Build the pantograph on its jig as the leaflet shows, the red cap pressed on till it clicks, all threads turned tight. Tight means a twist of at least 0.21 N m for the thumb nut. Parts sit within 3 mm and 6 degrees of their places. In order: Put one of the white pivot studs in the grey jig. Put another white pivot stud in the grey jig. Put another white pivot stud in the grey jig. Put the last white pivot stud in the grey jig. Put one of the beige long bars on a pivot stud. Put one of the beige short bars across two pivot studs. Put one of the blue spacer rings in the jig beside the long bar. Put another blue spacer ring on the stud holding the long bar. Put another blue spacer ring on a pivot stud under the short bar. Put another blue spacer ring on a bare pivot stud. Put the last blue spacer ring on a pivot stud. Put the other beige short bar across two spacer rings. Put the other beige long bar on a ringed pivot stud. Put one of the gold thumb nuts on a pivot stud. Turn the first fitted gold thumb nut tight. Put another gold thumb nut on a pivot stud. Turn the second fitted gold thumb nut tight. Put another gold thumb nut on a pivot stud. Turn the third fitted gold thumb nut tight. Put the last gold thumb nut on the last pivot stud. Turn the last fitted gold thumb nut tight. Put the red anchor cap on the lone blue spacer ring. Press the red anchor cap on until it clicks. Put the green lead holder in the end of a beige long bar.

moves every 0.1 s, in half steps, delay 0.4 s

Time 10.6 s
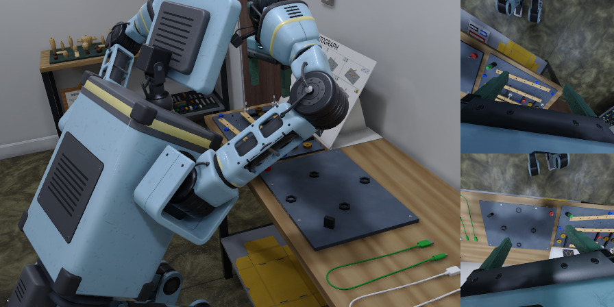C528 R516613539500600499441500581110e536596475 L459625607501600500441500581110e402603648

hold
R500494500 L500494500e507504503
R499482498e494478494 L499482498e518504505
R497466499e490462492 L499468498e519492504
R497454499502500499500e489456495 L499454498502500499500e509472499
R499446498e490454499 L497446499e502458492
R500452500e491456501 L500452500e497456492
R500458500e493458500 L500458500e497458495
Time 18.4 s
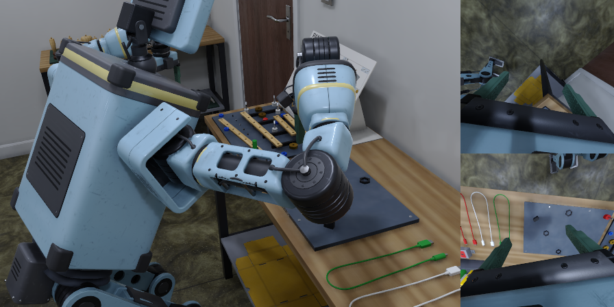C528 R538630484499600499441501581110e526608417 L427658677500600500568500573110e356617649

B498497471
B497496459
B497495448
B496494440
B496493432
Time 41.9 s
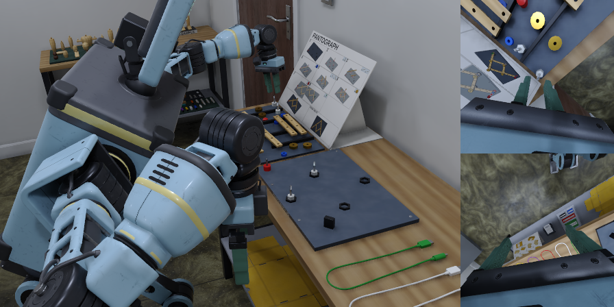C528 R494630401499600500502501600110e442608355 L528670677513599489430517569028e456621642

hold
L499514498502496503500
L499530498504490507500
L499542498506492506500
L499544498504494502500
L500534500
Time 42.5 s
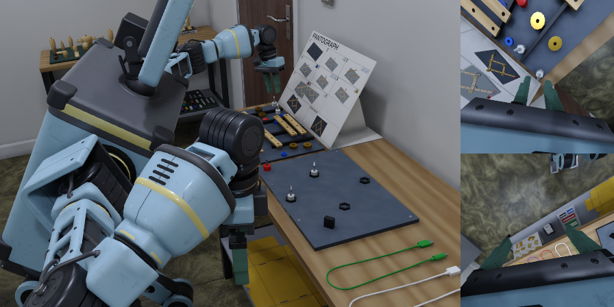C528 R493630401499600500502501600110e442608355 L528670677513599490430516569028e456621642

L500522500
L500510500
hold
hold
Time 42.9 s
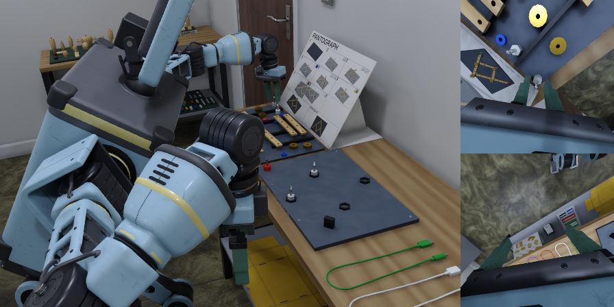C528 R494630401499600500502501600110e442608355 L528679677510599493425512565028e455623642

L502500499500500500472
hold
L500500500
hold
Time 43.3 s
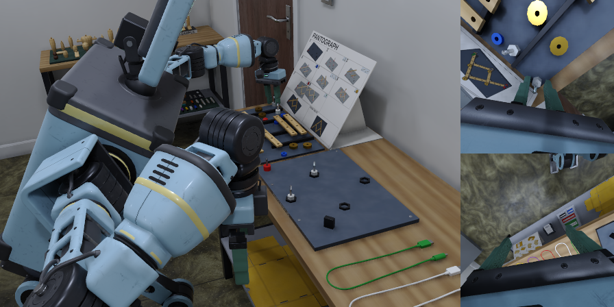C528 R493630401499600500502501600110e442608355 L528681677510599493425512565028e455623642

L500496500501500502500
L498476501503500505500
L499452498505500508500
L502436484508498509500e503478501
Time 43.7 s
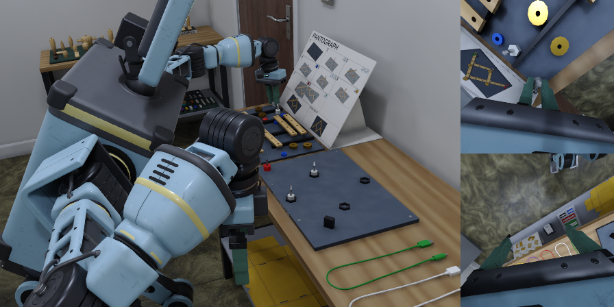C528 R494630401499600500502501600110e442608355 L528681677510599493425512565016e455623642

L506434465509496511500e498474501
L509454437505496508500
L516478411502494503500
L518494400501492502500
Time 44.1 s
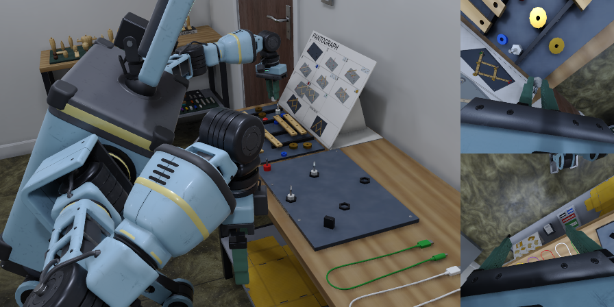C528 R494630401499600499502501600110e442608355 L528674676506600496425507565016e456622641

L517500395498490501500
L519500394497490499500
L519500394497492499500
L521500393498492501500
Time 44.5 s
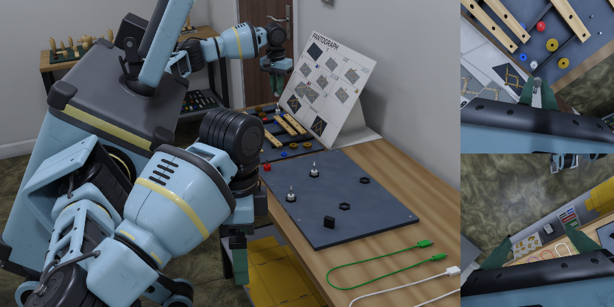C528 R493630401499600499502501600110e442609355 L530665661502600501422500562016e455619642

L520502396498492501500
L520502396500492500500
L520500396499490498500e538498485
L520500396497490499500
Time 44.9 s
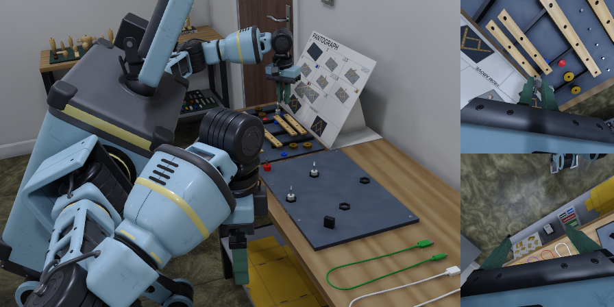C528 R493630401499600499502501600110e442609355 L534665638501600500418501557016e455620642

L520500396498492501500
L519502394500492500500
L520500396500492500500
L518500397500492500500
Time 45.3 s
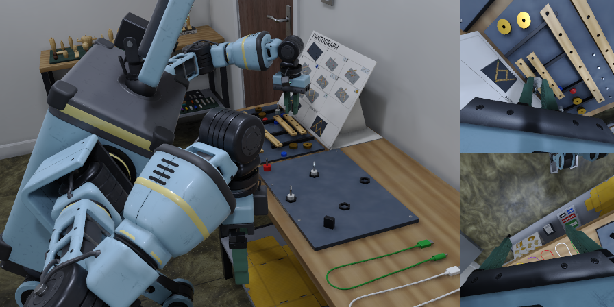C528 R494630401499600499502501600110e442609355 L538665615501600500414501551016e463620639

L518500397499490498500e556498461
L520500396499490498500
L520498396498492501500
L520500396498492501500
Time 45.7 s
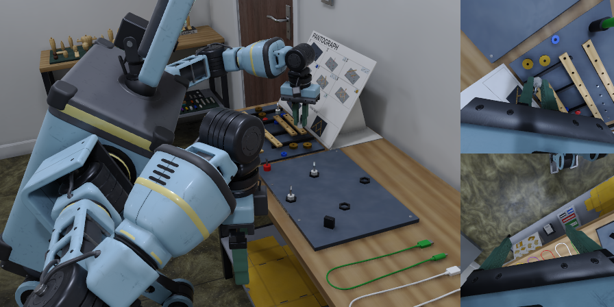C528 R493630401499600499502501600110e442609355 L542666592501600500411501546016e474622633

L520502396500492500500
L520500396499492498500
L519498394499492498500e551496428
L520500396500492500500e548492423
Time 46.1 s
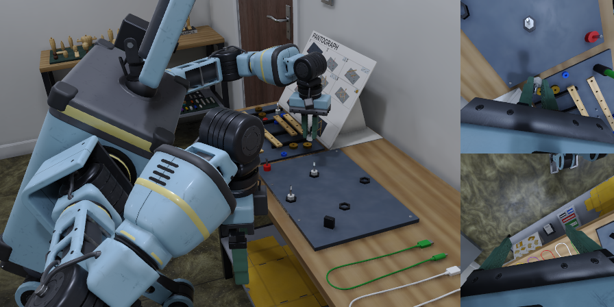C528 R493630401499600499502501600110e443609355 L546665569501600499408501539016e487622623

L520500396500492500500
L518502397500490500500
L518500397499490498500
L518500397499492498500
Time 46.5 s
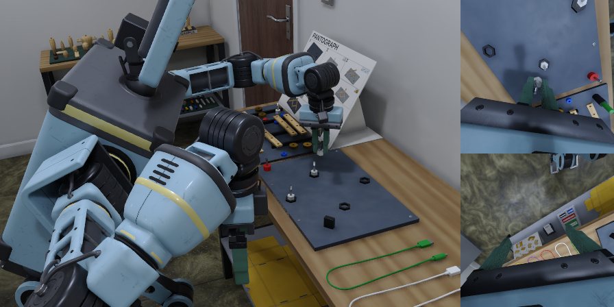C528 R494630401499600499502501600110e442609355 L550665546501600499406501534016e499623608

L520502399499492498500e526494404
L516510411499494498500e517494417
L513518429500494500500
L507524457
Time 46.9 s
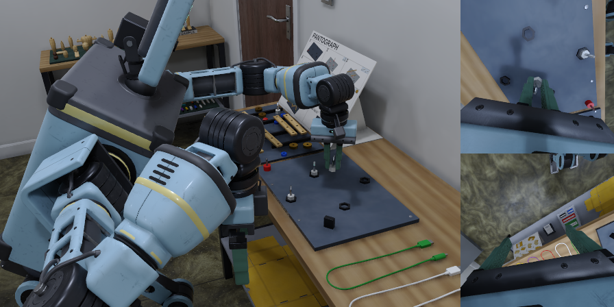C528 R494630401499600499502501600110e442608355 L554665523500600499404501527016e508622589

L504524481
L502516496499500498500
hold
hold
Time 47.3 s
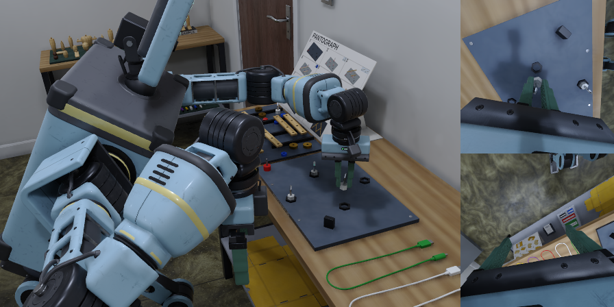C528 R493630401499600499502501600110e442608355 L557668505500600499402500522016e512622570

hold
hold
hold
hold
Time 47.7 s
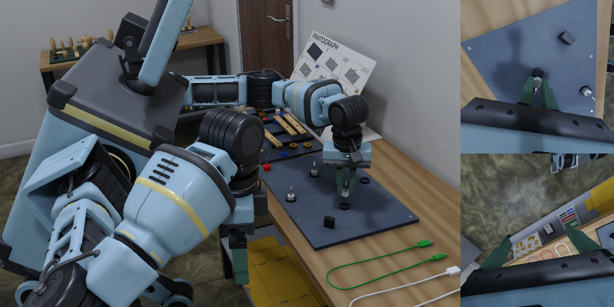C528 R493630401499600500502501600110e442608355 L558671504501600499402501522016e512624568

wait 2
L499508498500500493500
L499518496500500486500
L499528498500500486500
L499530498498500489500
L499526498498500494500
L500520500
L500514500
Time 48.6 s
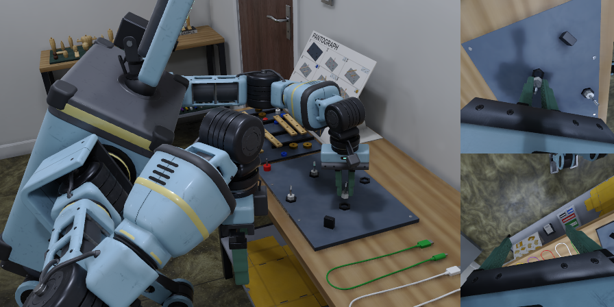C528 R493630401499600500502501600110e442608355 L558673504506600499403506522016e512625570

L500512500
hold
hold
L500502500500500500510
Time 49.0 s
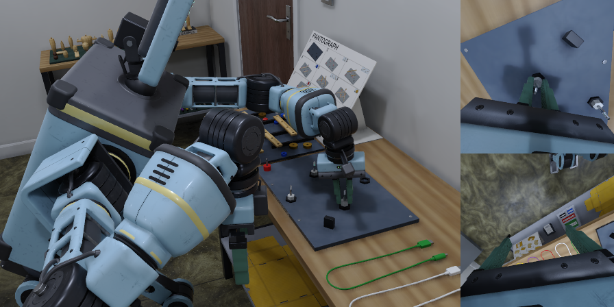C528 R494630401499600500502501600110e442608355 L557678504511599498403512522016e512628572

L500502500500500500509
hold
hold
L500494500
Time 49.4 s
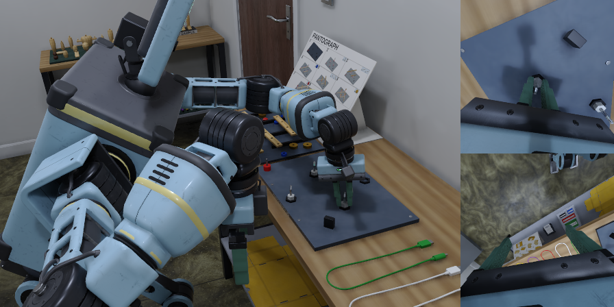C528 R493630401499600500502501600110e442608355 L557680504511599498403512522016e511629572

L499474498501500504500
L497450502502500511500e506468487
L494438513502506513500e503460501
L493438526502514513500
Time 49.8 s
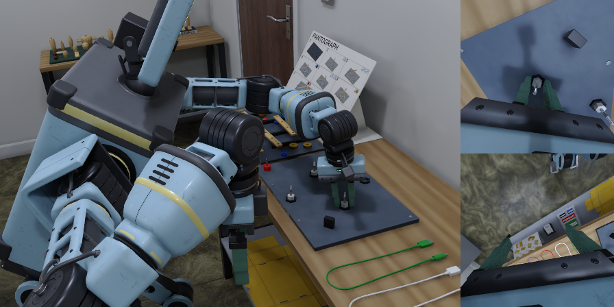C528 R493630401499600500502501600110e442608355 L557680504511599498403512522025e511629572

L491456544501524509500
L490478557501532504500
L488494565501534502500
L486500566500536500500
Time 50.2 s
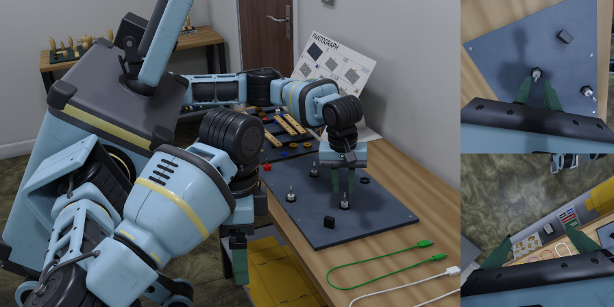C528 R493630401499600500502500600110e442608355 L556669505504600499403504525025e512623571

L486500566500536500500
L489500567501536502500
L489500567501536502500
L488502565500536500500e476496559
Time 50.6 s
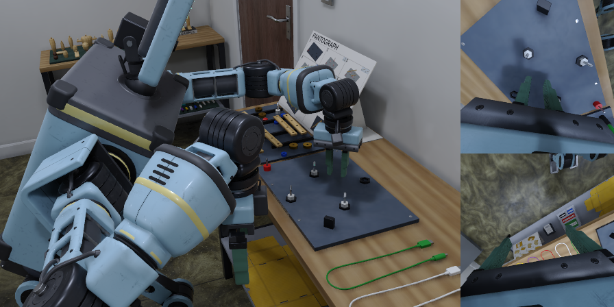C528 R494630401499600500502500600110e442608355 L554665518501600499412501547025e511621580

L488500565500536500500
L486500566501534502500
L488500565500534500500
L488500565500536500500
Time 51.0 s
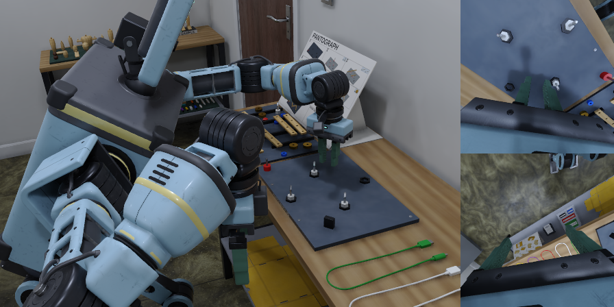C528 R494630401499600500502500600110e442608355 L552665533501600499428501569025e506622594

L489500567501536502500
L486500566501536502500
L488500565500536500500
L488500565500536500500e465490542
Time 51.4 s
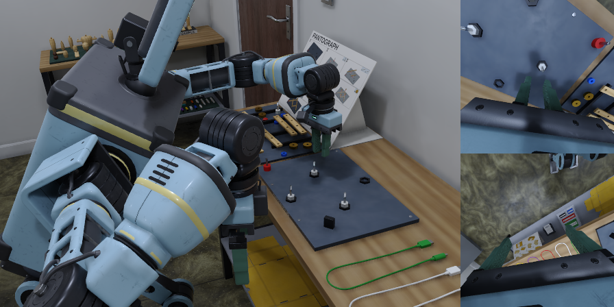C528 R494630401499600500502500600110e442609355 L549665547501600499449502586025e500622606

L489500567500536500500
L488498565500536500500
L486500566500536500500
L488500565500536500500
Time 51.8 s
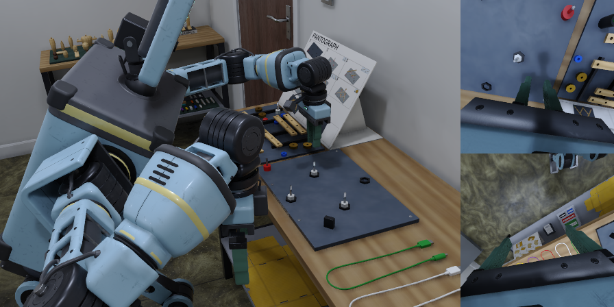C528 R493630401499600500502500600110e442609355 L546665562501600499474501597025e493622616

L488500565500536500500
L488500565501536502500
L489500567501536502500
L489500567500536500500
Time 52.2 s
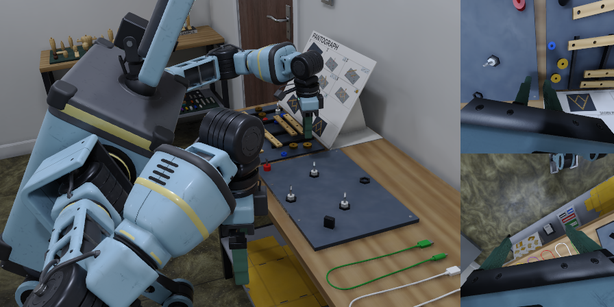C528 R494630401499600500502500600110e442608355 L544665576501600499501501600025e485621625

L486500566500534500500
L486500566502536499500
L488500565502536499500
L488500565500536500500e464492519
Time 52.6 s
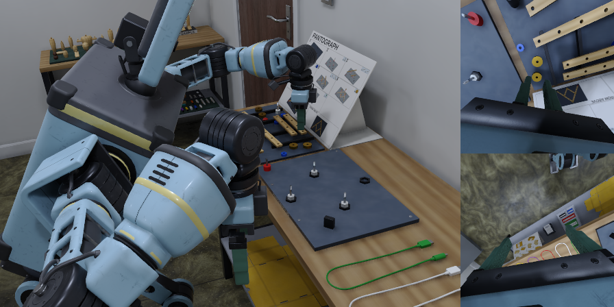C528 R494630401499600500502500600110e442608355 L542665591501600499528501596025e477621631

L489500567500536500500e468490516
L489500567500536500497
L488500565501536502500
L488500565501536502500
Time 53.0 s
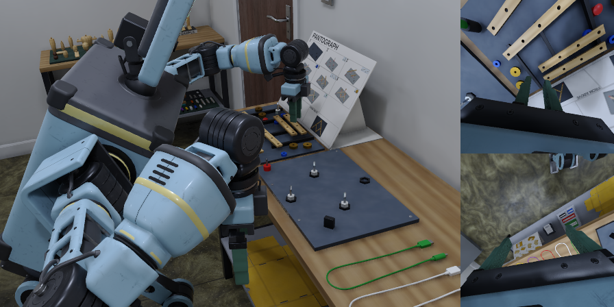C528 R493630401499600500502500600110e442608355 L539665605501600499553500585025e468621636

L488500565500536500500
L488500565502536499500
L486500566502536499500
L488500565500536500500
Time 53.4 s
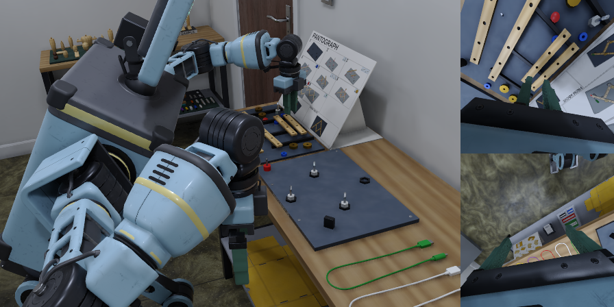C528 R493630401499600500502500600110e442608355 L536665620501600499574500567022e462620639

L489500567500536500500
L488500565500536500500
L488502565500536500500
L488504563503534501500
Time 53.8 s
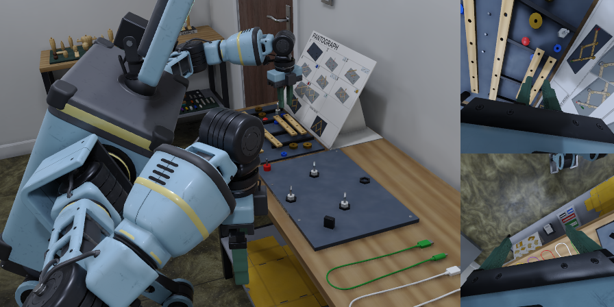C528 R493630401499600500502500600110e442608355 L534665634501600500589499545022e457619641

L490508557503530501500
L492512546500526500500
L494518530500518500500
L497522517500510500500
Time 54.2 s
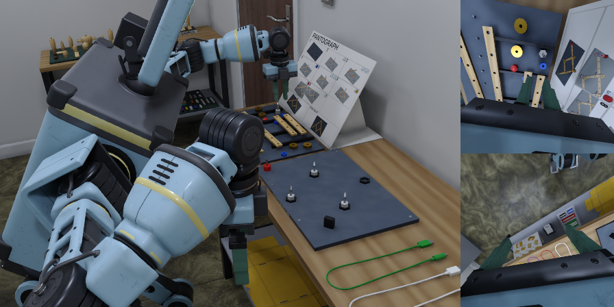C528 R493630401499600500502500600110e442608355 L531665649501600499598499520022e454619642

L498514508
hold
hold
hold
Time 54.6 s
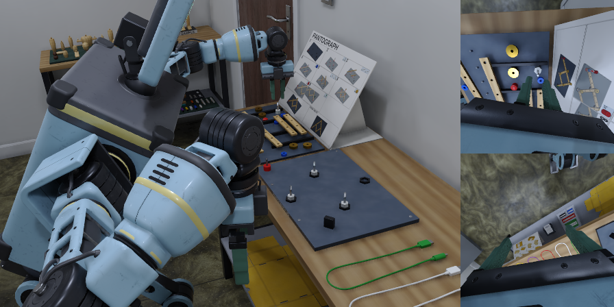C528 R493630401499600500502501600110e442608355 L530669658501600500600499503022e453620642

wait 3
L502520499500504500500
L502538499500506500500
L502546499
L500544500502502499500
L499534498
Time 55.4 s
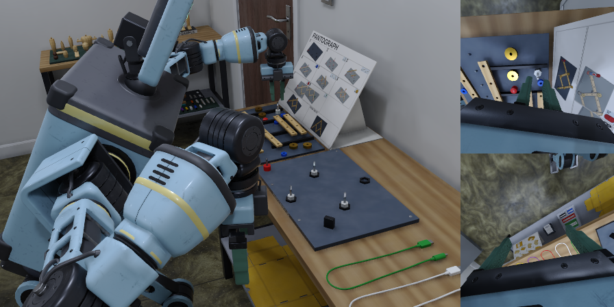C528 R493630401499600500502501600110e442608355 L530670658501600500600499502022e453620642

L498522501
L500510500
hold
hold
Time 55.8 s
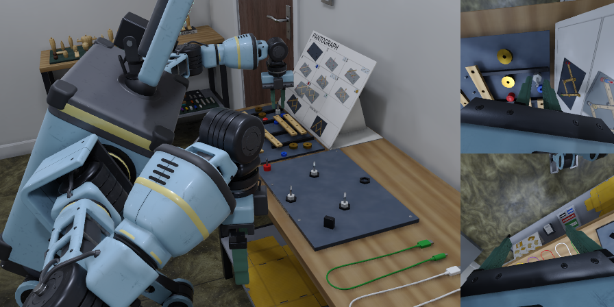C528 R494630401499600500502501600110e442608355 L530679658501600500600499499022e453622642

L500500500500500500478
hold
hold
hold
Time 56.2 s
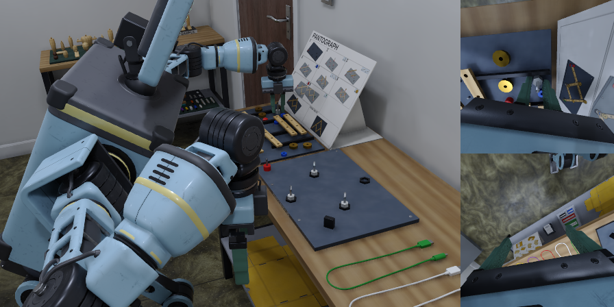C528 R494630401499600500502501600110e442608355 L530682658501600501600499499022e453622642

L500496500
L500474500
L501448497e501484502
L507434481500496500500e503478501
L517434460500492500500e512484497
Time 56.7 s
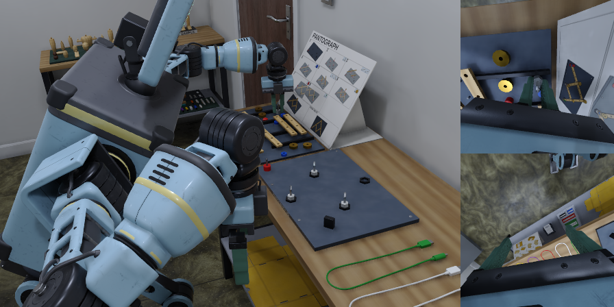C528 R493630401499600500502501600110e442608355 L530682658501600501600499499016e453622642

L527456432498488501500
L536480409498484501500
L539494400500480500500
L541500399500480500500
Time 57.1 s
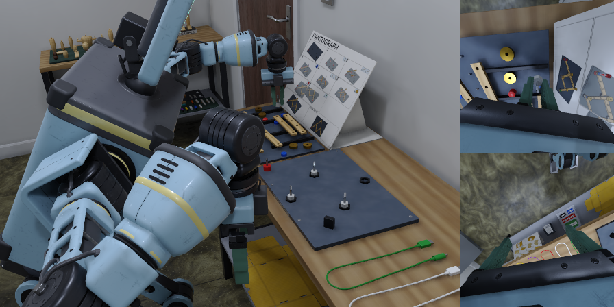C528 R493630401499600499502501600110e442608355 L530672656501600501600499500016e453620643

L541500399500480500500
L540500397500480500500
L540502397497480499500
L541502399497480499500e557496467
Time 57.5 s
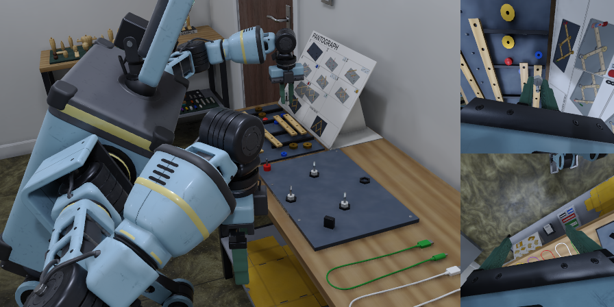C528 R494630401499600499502501600110e442609355 L537666638501600501599499512016e459619640

L541500399500482500500e557496463
L540498397500482500500
L538502398500480500500
L539500400499480498500
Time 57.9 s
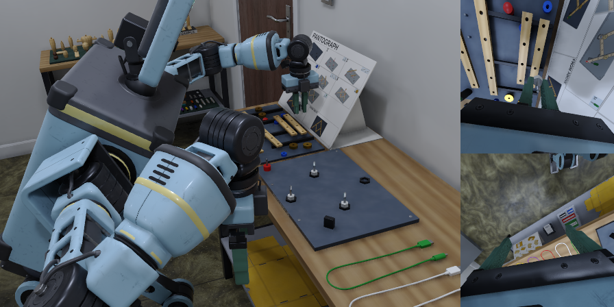C528 R494630401499600499502501600110e442609355 L546666616501600500596499527016e471621635

L541500399499480498500
L541500399500480500500e558496435
L541500399500480500500e558496428
L541498399499480498500e553496427
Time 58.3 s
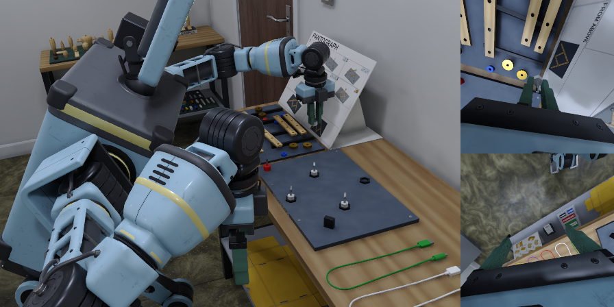C528 R493630401499600499502501600110e442608355 L554666594501600500591499541016e484621626

L538502398499482498500e549496422
L538500398500482500500
L541498399500480500500
L539502400501480497500
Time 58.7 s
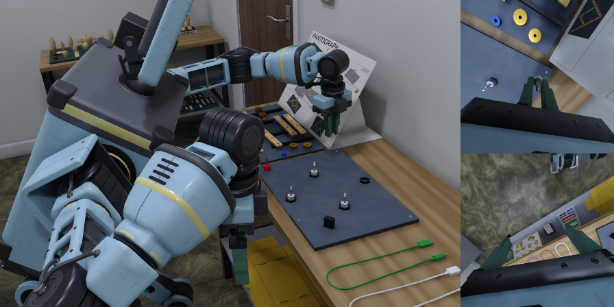C528 R494630401499600499502501600110e442608355 L563666571501600500584500554016e497621611

L536510412501484497500
L528518429500488500500
L516524456500492500500
L510524479
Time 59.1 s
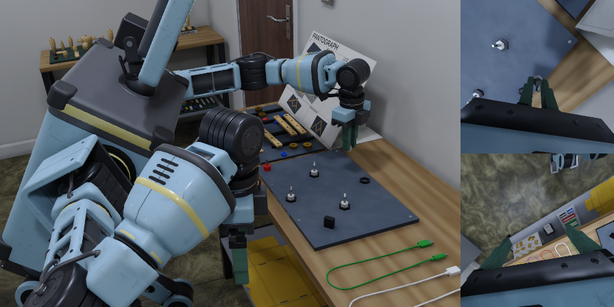C528 R493630401499600499502501600110e442608355 L572666549500600499575500566016e507620592

L504514495499498498500
hold
hold
hold
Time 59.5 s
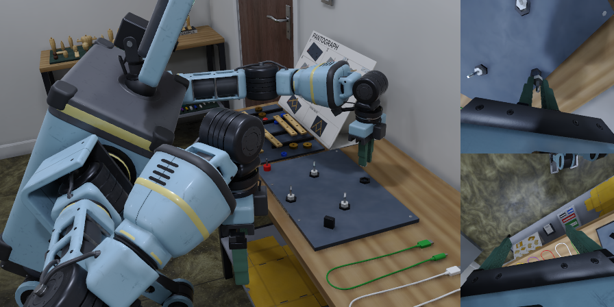C528 R494630401499600499502501600110e442608355 L577669533500600500568500573016e512621575

hold
hold
L500500500
hold
hold
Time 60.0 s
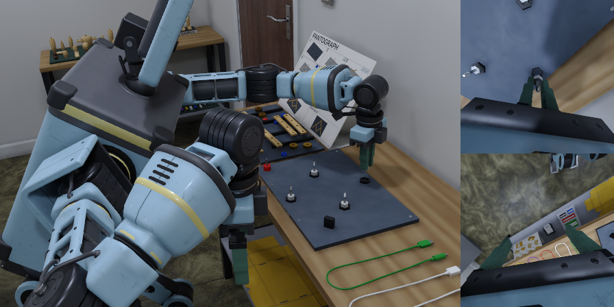C528 R493630401499600500502501600110e442609355 L578671532501600499568500574016e512622574

L501516497
L501532497
L501536497
L502530499500498500500
L500520500
L500514500
L500510500
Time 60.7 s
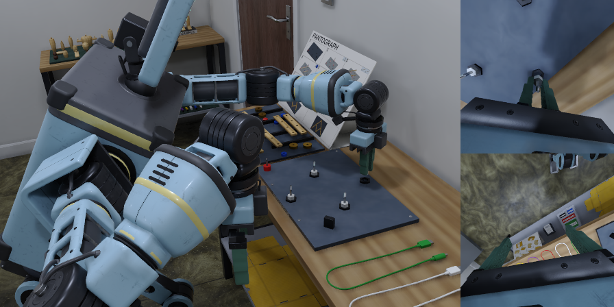C528 R493630401499600500502501600110e442609355 L578675532501600499568500574016e512624574

L500508500
L500504500
hold
hold
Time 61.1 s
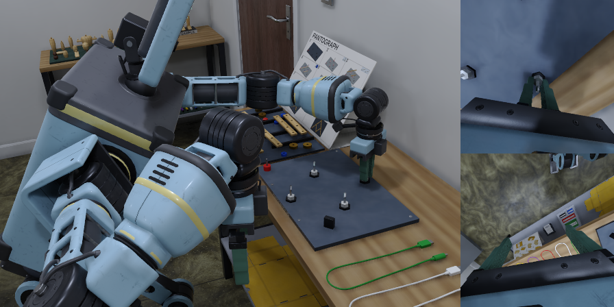C528 R493630401499600500502501600110e442609355 L578679532501600499567500574016e512626573

L500502500500500500510
L500502500500500500509
hold
hold
L500486500e501484502
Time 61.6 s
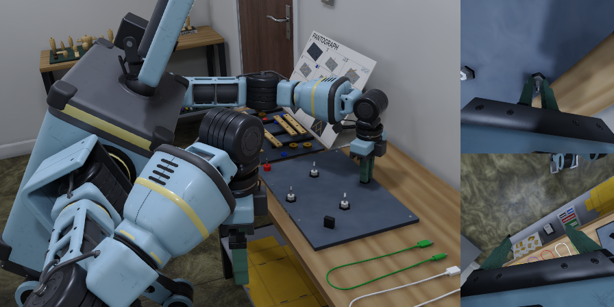C528 R493630401499600500502501600110e442609355 L578680532501600499567500574016e512627573

L500460500
L496440508500502500500
L484432520500504500500
L468444543500506500500
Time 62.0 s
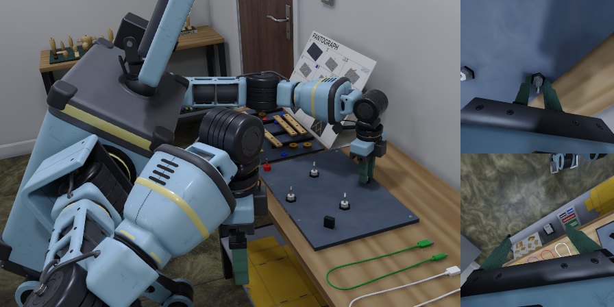C528 R493630401499600500502501600110e442609355 L578680532501600499567500574025e512627573

L450468566501510502500
L438490581501512502503
L435500586500512500500e455504611
L433502587498514501500
